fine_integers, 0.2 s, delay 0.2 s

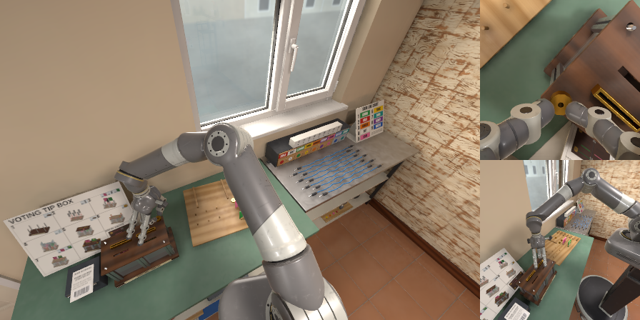R 502 446 198, 0 0 -100, -85 53 0, 11, tips 0 -18 175, 30 122 159, 0 16 178, -30 121 160. Base. Camera 21 144 963, 71 -11 -70, -15 -99 0
50207,44559,19756,15175,-27498,-67,1060,0,-1798,17538,3034,12219,15931,0,1592,17789,-3034,12145,15999,0,0,0

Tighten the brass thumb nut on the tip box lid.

50111,44570,18762,13455,-28353,12,1206,0,-1856,17555,3034,12660,15577,0,1650,17764,-3034,12535,15691,2,1,1
